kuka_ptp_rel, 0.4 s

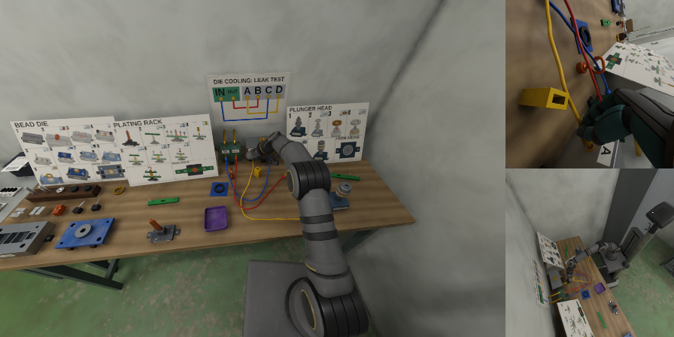R joints -13 51 -3 67 52 46 -131, 633 202 58, 50 1 -87, -15 99 -8, 0, tips 13 30 104, 14 46 105, 5 38 54. Torso joints 539. Base. Head 3 47. Camera 19 164 661, 68 4 -74, 6 -100 0

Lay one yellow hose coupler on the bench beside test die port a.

PTP_REL {A1 0.18, A2 4.82, A3 -0.92, A4 -8.90, A5 -1.91, A6 4.26, A7 2.82}
